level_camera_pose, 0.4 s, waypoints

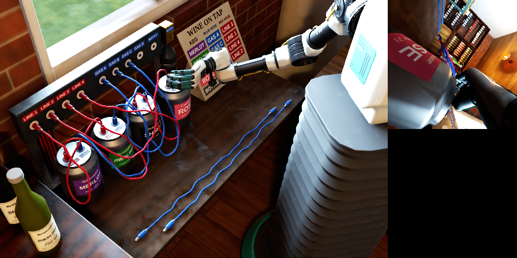R -78 972 1179, -99 0 -11, 11 -6 -99, 8, tips 14 37 123, 21 61 126, 3 61 126, -13 56 123, -28 55 109. Base. Camera 1187, 1 72 69, 100 -1 0
R481743545401500489511494401008t500500500i500500500m500500500r500500500l500500500 B500500500

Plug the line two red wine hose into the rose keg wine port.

R481746545401501489511491401000t506535482i499478490m501485493r502492497
